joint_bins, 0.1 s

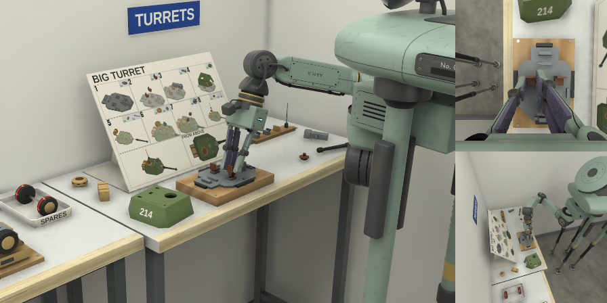R joints 66 95 -71 126 -63 85 -34, 586 63 67, -4 34 -94, 99 11 0, 17. Torso joints 592. Base. Camera -461 989 612, 71 -61 -34, -65 -76 2

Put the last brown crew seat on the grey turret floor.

128 128 128 128 128 128 128 21 128 128 128 128
